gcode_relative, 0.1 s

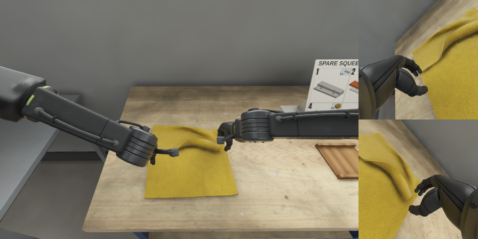R 470 -158 955, -6 0 -100, 99 12 -6, 34, tips 13 16 104, 20 63 105, 5 63 105, -8 34 56, -18 33 50. L 420 85 955, -6 -1 -100, -99 -12 6, 34, tips 13 -16 104, 20 -63 105, 5 -63 105, -8 -34 55, -18 -33 50. Base. Head 0 46. Camera 137 -1 1420, 69 0 -72, 0 -100 0

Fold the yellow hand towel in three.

T1 G91 G1 X0.0 Y0.0 Z0.0 A0.0 B0.0 C0.0 S34.3
M100 (base) -16.0 0.0 0.1
